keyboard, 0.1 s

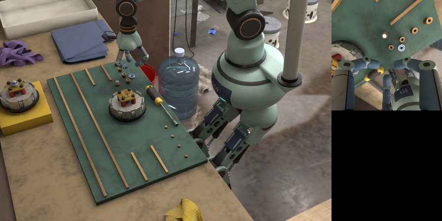R -133 820 1169, 0 100 -1, 66 0 75, 34, tips 0 -25 132, 21 12 133, -22 13 133. Base. Camera 940, 0 67 74, 100 0 0

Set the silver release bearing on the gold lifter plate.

> a2 f7 w15 e4 x1
